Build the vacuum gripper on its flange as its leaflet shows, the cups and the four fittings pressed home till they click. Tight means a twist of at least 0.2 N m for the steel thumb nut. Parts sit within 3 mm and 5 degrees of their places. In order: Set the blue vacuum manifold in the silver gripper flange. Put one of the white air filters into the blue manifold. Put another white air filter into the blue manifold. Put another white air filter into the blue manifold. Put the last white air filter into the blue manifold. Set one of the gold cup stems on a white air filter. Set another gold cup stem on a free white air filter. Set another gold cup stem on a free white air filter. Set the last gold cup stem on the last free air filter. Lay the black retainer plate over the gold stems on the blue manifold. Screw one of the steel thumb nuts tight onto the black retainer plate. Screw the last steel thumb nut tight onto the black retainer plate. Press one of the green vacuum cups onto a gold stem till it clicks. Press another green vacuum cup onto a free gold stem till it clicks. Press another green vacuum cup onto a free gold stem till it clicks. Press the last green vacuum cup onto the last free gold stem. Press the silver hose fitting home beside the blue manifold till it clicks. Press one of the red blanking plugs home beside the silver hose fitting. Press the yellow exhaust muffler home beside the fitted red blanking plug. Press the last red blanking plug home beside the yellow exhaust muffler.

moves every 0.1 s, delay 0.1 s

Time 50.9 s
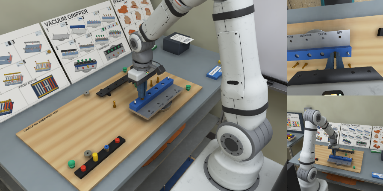C538 R499652447500600501436500423006e545531395

hold
hold
hold
R500491500
R497483500500500500504
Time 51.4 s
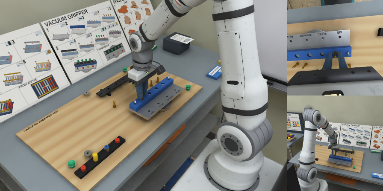C538 R499652447500600501436500423018e545531395

R483484502
R466492503
R453505505
R451514505
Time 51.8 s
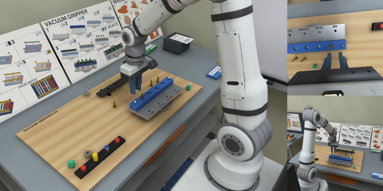C538 R490647448500600501436500423022e543531394

R454519504
R460520504
R474518502
R487514501
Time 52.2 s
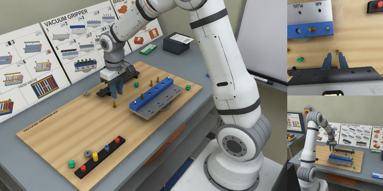C538 R473654450500600500436501423022e530538401

R497507500
hold
R500500500
hold
hold
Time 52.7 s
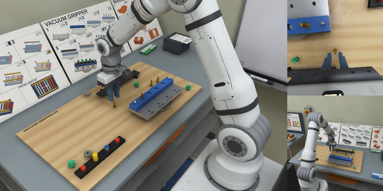C538 R471657450500600501436500423022e527540403

R500505500
R500511500
R500514500
R500513500
R501509500
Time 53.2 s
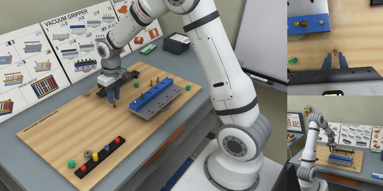C538 R471660450500600500436500423022e525542404

R500506500
R500502500
hold
R500499500500500500478
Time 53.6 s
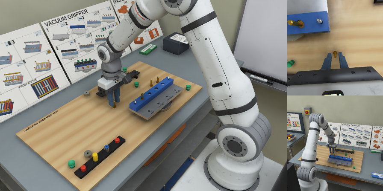C538 R471663450500600500436500423022e524543405

hold
hold
hold
hold
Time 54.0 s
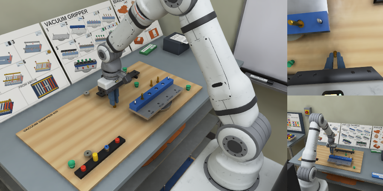C538 R471663450500600500436500423008e524543405

hold
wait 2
R502493501
R506485502
R518477505
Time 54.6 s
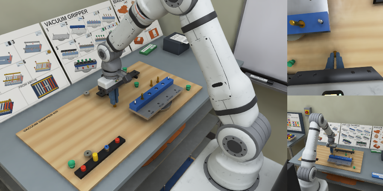C538 R471662450500600500436500423007e524542405

R531474509
R539475512
R543478513
R544481513
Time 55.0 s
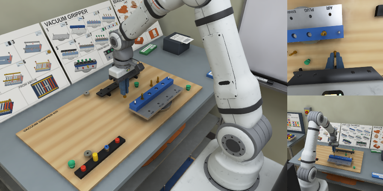C538 R484652454499600500436500423007e534537402

R545483511
R544490505
R539498499
R526506497
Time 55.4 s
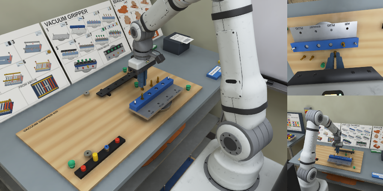C538 R502647457499600501436500423007e545532398

R513508497
R503506498
R501502499
hold
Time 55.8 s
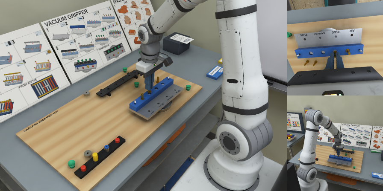C538 R507649456500600501436500423007e547531397

hold
hold
R500501500
R500503500
R500504500
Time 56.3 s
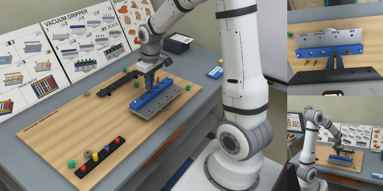C538 R507649456500600501436500423007e547531397

R500504500
R500504500
R500504500
R500503500
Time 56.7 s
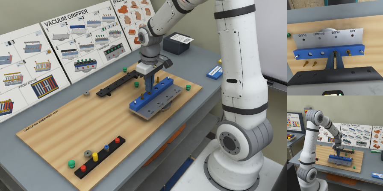C538 R507651456500600501436500423007e547532398

hold
hold
R500500500
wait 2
R500500500500500501512
hold
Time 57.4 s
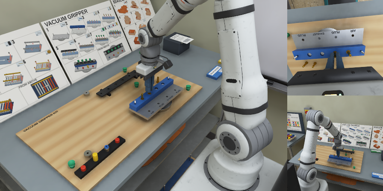C538 R507652456500600501436500423007e546532399

hold
hold
hold
hold
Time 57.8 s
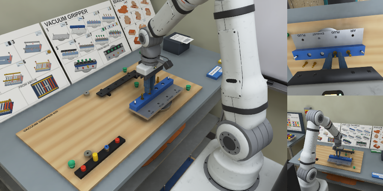C538 R507652456499600501436500423019e547532399

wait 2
R500490500500500500504
R500482504
R502482521
R505492540
R505504554
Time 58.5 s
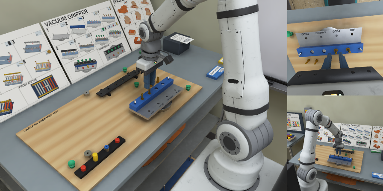C538 R507647459499600501436500423023e548531398

R506513556
R505519552
R505522544
R503520528
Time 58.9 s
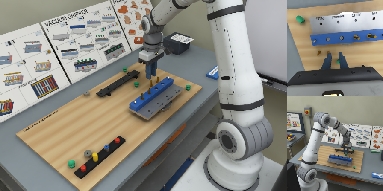C538 R509650480499600500436499423023e544538413

R501516513
R500509504
hold
hold
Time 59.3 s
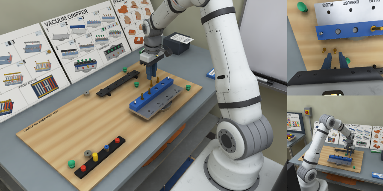C538 R510657488499600500436500423023e543543420

hold
R501505499
R501511499
R501515500
R500513500
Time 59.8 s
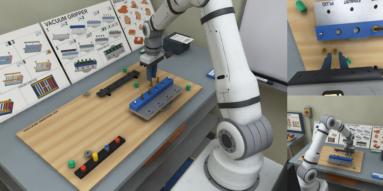C538 R510659488499600501436500423023e542544421

R500509500
R500505500
hold
R500500500
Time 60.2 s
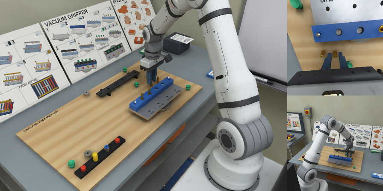C538 R510663488499600501436500423023e541545423

R500499500500500500478
hold
R500500500
hold
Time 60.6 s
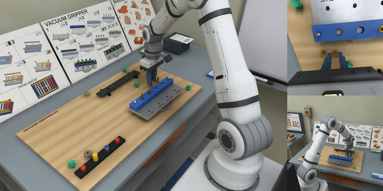C538 R510663488499600501436500423018e541545423

hold
hold
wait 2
R500492500
R501483499
